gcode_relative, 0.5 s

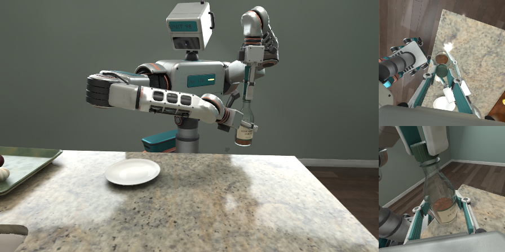R 471 -101 156, 0 91 -42, 100 0 0, 70. L 471 -108 290, 0 0 -100, 75 -66 0, 32. Camera 965 -919 444, -67 67 -30, 70 71 2

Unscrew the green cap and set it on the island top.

T1 G91 G1 X0.0 Y0.0 Z0.0 A0.0 B0.0 C0.0 S60.0
T2 G91 G1 X-0.3 Y-0.3 Z2.6 A0.0 B0.0 C53.7 S1.0
